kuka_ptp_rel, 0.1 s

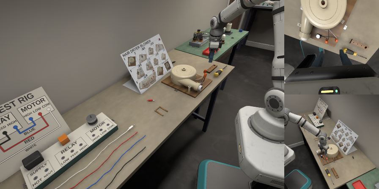R joints 58 24 104 0 51 119, 327 -435 190, 0 0 -100, 4 -100 0, 50. Torso joints 555. Base. Camera 395 580 701, 31 -70 -64, -94 -33 -8

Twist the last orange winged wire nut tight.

END
